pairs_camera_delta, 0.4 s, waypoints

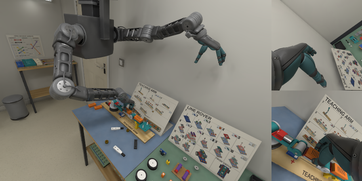R -64 162 1019, -9 88 46, 70 -27 66, 25, tips 15 25 124, 23 65 125, 6 65 125, -10 43 56. L 391 -154 664, 15 79 59, -85 -19 48, 96, tips 15 12 123, 21 -106 124, 4 -106 125, -13 -107 122. Base. Camera 1591, 10 -88 -47

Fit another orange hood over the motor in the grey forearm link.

R: position x=-5 y=+7 z=+1 rotation rx=-0.5 ry=-0.3 rz=+0.6 grip=-15 thumb thumb_x=+3 thumb_y=+27 thumb_z=-9 index index_x=-2 index_y=-13 index_z=-4 middle middle_x=-1 middle_y=-14 middle_z=-5 ring ring_x=+0 ring_y=+0 ring_z=+0 | L: position x=-1 y=+0 z=+0 thumb thumb_x=+0 thumb_y=+0 thumb_z=+0 index index_x=+0 index_y=+0 index_z=+0 middle middle_x=+0 middle_y=+0 middle_z=+0 | base forward=+0 left=+0 turn_left=+0.0
